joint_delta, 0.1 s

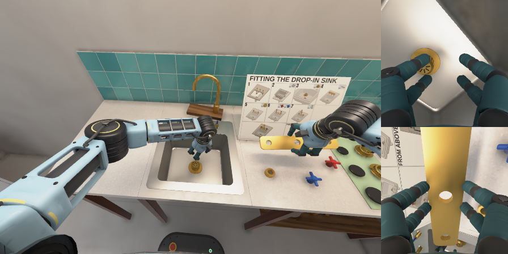R joints 63 84 -66 123 -114 77 39, 466 -372 1014, 38 -13 -92, -92 -6 -38, 44, tips 18 -28 130, 19 32 131, -19 32 131, -19 -29 131. L joints 71 6 -96 71 -114 76 25, 497 -14 845, 13 5 -99, 71 -70 6, 40, tips 19 28 131, 19 -28 131, -19 -28 131, -19 28 131. Torso joints 747. Base. Head 4 49. Camera 132 3 1445, 66 5 -75, 8 -100 0

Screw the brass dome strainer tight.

R501501501501501501500485t500516495i500473492m500477494r500520495 L467536532529520516689500t500500500i500500500m500500500r500500500 B500500500
